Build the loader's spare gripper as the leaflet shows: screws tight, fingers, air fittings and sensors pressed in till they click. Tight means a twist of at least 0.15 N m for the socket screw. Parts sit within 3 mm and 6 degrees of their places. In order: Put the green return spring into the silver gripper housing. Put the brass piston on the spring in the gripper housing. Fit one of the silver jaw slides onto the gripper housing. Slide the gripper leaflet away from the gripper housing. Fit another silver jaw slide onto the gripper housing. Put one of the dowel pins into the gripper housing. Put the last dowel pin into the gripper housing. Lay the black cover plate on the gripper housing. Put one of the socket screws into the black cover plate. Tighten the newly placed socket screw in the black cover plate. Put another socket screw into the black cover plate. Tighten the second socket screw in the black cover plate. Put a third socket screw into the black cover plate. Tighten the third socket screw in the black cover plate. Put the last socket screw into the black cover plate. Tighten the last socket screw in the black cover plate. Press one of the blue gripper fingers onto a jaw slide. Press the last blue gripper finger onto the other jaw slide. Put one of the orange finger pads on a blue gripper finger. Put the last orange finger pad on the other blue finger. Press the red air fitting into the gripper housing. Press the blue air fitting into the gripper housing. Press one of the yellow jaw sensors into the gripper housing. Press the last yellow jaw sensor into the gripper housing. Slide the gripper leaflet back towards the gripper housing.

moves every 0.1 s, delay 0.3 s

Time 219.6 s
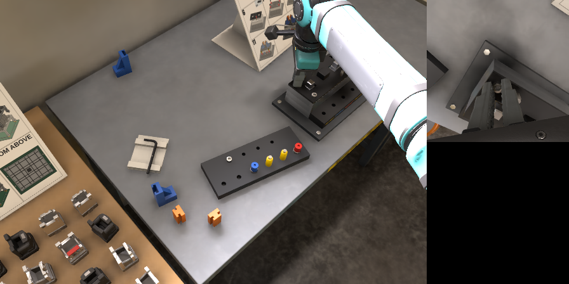C557 R555686416500600500506500600011

R500498499501499500500
R500498499501499500511
hold
R500499499500500500500
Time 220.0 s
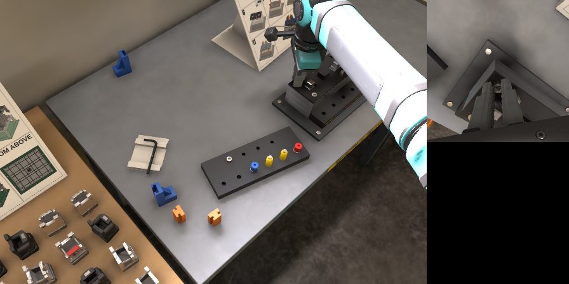C557 R555686416500600500497500600011

hold
R500494498
R501484498
R500477497500499500500
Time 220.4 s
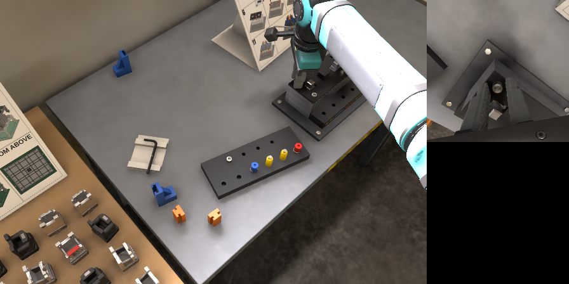C557 R555686416500600501496499600022

R498476496501497500500
R491480489500490500500
R482484479500480500500
R472488468500469500500
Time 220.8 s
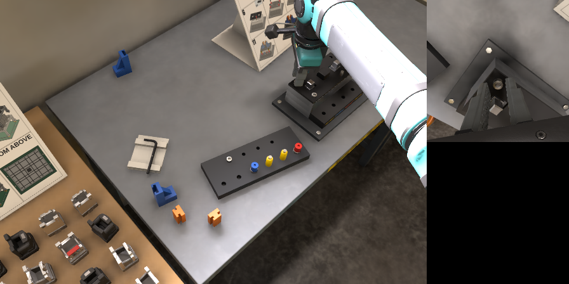C557 R555682416500600501496499600022

R465491460500460500500
R461494454500455500500
R459496452500452501500
R458497451500452501500
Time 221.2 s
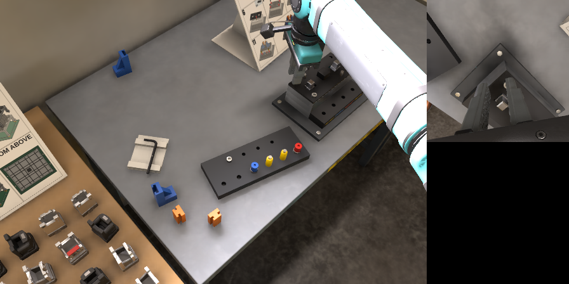C557 R549677410500600501473499596022

R458498452500452501500
R458500452500452500500
R458503452500452500500
R458507452500452501500
